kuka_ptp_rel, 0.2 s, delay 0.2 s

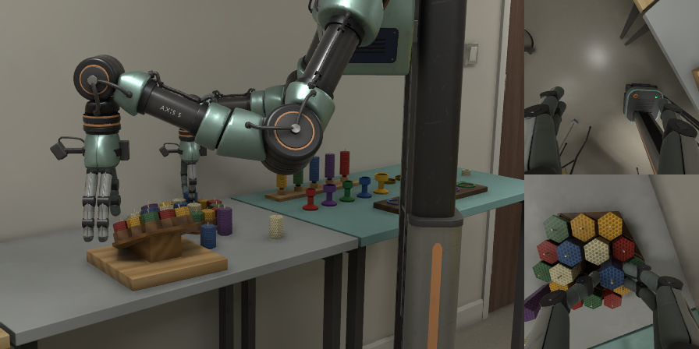R joints 11 31 72 31 -85 66, 461 -468 80, 0 0 -100, 25 -97 0, 30, tips 0 -24 146, 12 24 147, -12 24 147. L joints 20 31 93 32 -113 92, 497 410 249, 0 0 -100, 0 -100 0, 126, tips 0 75 145, 12 -74 147, -12 -74 147. Torso joints 882. Base. Camera 206 1664 608, 3 -98 -22, -100 -3 1

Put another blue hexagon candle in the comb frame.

R: PTP_REL {A1 0.21, A2 -0.25, A3 -0.79, A4 -0.22, A5 0.50, A6 -0.31}
R: GRIP(14.9)
R: SET_thumb({thumb_x 0.0, thumb_y 1.1, thumb_z 0.0})
R: SET_index({index_x 0.0, index_y -1.1, index_z 0.0})
R: SET_middle({middle_x 0.0, middle_y -2.1, middle_z 0.0})
L: PTP_REL {A1 0.07, A2 -0.09, A3 -0.06, A4 -0.12, A5 -0.04, A6 -0.04}
